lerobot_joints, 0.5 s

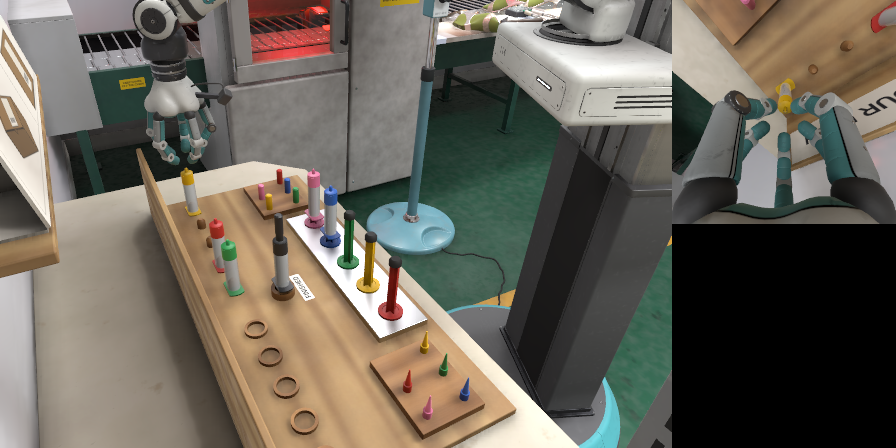R joints 2 70 49 0 61 -25, 778 -31 148, 0 -1 -100, 92 39 -1, 38, tips 0 -27 146, 25 -8 146, 16 21 146, -16 22 146, -26 -8 147. Torso joints 789. Base. Camera 554 879 588, -7 -82 -56, -100 8 1
{"j1.pos": 2.4, "j2.pos": 69.6, "j3.pos": 49.2, "j4.pos": -0.4, "j5.pos": 61.2, "j6.pos": -25.3, "grip.pos": 24, "thumb_x.pos": 0.0, "thumb_y.pos": -27.2, "thumb_z.pos": 146.3, "index_x.pos": 25.5, "index_y.pos": -8.3, "index_z.pos": 146.5, "middle_x.pos": 15.9, "middle_y.pos": 21.5, "middle_z.pos": 146.5, "ring_x.pos": -15.6, "ring_y.pos": 21.7, "ring_z.pos": 146.5, "little_x.pos": -25.5, "little_y.pos": -8.5, "little_z.pos": 146.5, "t1.pos": 789.0, "forward.pos": 0.0, "left.pos": 0.0, "turn_left.pos": 0.0}

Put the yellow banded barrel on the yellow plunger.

{"j1.pos": 2.4, "j2.pos": 72.6, "j3.pos": 46.8, "j4.pos": 0.1, "j5.pos": 60.6, "j6.pos": -25.6, "grip.pos": 24, "thumb_x.pos": 0.0, "thumb_y.pos": -27.1, "thumb_z.pos": 146.3, "index_x.pos": 25.3, "index_y.pos": -8.4, "index_z.pos": 146.1, "middle_x.pos": 15.7, "middle_y.pos": 21.7, "middle_z.pos": 145.9, "ring_x.pos": -15.4, "ring_y.pos": 21.2, "ring_z.pos": 145.9, "little_x.pos": -25.8, "little_y.pos": -8.2, "little_z.pos": 145.8, "t1.pos": 788.9, "forward.pos": 0.0, "left.pos": 0.1, "turn_left.pos": 0.0}
